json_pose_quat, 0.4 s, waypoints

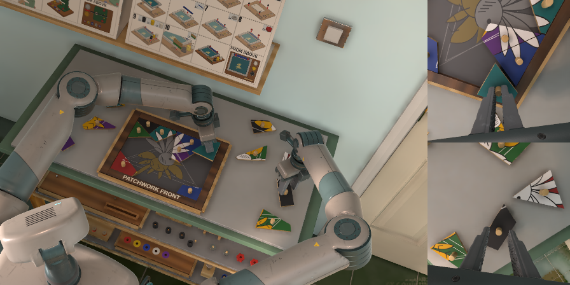R 654 -405 58, 0 1 -100, 72 -69 0, 37. L 688 -120 75, 10 -16 -98, 85 53 0, 12. Base. Camera -192 -312 1451, 54 11 -83, 34 -93 10
{"right": {"position": [0.654, -0.405, 0.058], "rotation": [0.003, -0.920, -0.393, -0.001], "gripper": 0.037}, "left": {"position": [0.688, -0.120, 0.075], "rotation": [0.083, 0.484, 0.870, -0.047], "gripper": 0.012}, "base": [0.000, 0.000, 0.000]}

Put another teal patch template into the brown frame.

{"right": {"position": [0.654, -0.407, 0.044]}, "left": {"position": [0.684, -0.119, 0.051], "gripper": 0.000}, "base": [0.000, 0.000, 0.001]}
